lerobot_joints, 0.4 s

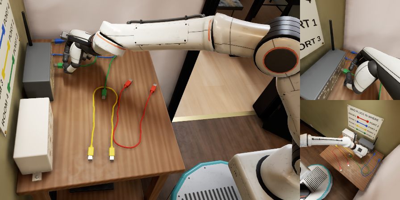R joints 34 37 80 -48 30 85, 720 -488 54, 45 0 -89, 4 -100 2, 1, tips 27 49 155, 26 79 157, 9 64 89, -14 62 79, -31 59 72. Torso joints 374. Base. Camera 673 212 717, -25 -60 -76, -96 21 16
{"j1.pos": 34.3, "j2.pos": 36.9, "j3.pos": 79.5, "j4.pos": -47.7, "j5.pos": 30.0, "j6.pos": 85.3, "grip.pos": 1, "thumb_x.pos": 27.0, "thumb_y.pos": 49.0, "thumb_z.pos": 155.0, "index_x.pos": 25.8, "index_y.pos": 79.5, "index_z.pos": 157.4, "middle_x.pos": 9.1, "middle_y.pos": 63.7, "middle_z.pos": 88.9, "ring_x.pos": -14.1, "ring_y.pos": 61.6, "ring_z.pos": 79.1, "little_x.pos": -31.5, "little_y.pos": 59.4, "little_z.pos": 71.9, "t1.pos": 373.7, "forward.pos": 0.0, "left.pos": 0.0, "turn_left.pos": 0.0}

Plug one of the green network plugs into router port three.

{"j1.pos": 33.3, "j2.pos": 37.2, "j3.pos": 78.9, "j4.pos": -52.7, "j5.pos": 31.3, "j6.pos": 84.2, "grip.pos": 0, "thumb_x.pos": 26.8, "thumb_y.pos": 57.0, "thumb_z.pos": 151.1, "index_x.pos": 27.2, "index_y.pos": 72.0, "index_z.pos": 153.4, "middle_x.pos": 9.1, "middle_y.pos": 63.7, "middle_z.pos": 89.1, "ring_x.pos": -14.7, "ring_y.pos": 61.9, "ring_z.pos": 78.5, "little_x.pos": -30.4, "little_y.pos": 59.5, "little_z.pos": 71.7, "t1.pos": 373.7, "forward.pos": -0.1, "left.pos": -0.2, "turn_left.pos": 0.0}
